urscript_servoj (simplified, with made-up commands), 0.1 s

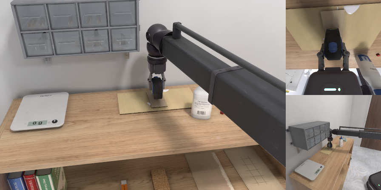R joints 32 242 244 0 -91 13, 870 -510 865, -1 1 -100, -70 -71 0, 32. Torso joints 561. Camera 388 218 1354, 51 -69 -52, -80 -60 -1
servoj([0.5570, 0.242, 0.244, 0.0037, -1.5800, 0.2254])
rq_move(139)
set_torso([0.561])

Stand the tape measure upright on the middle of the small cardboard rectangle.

servoj([0.5606, 0.245, 0.247, 0.0022, -1.5770, 0.2219])
rq_move(161)
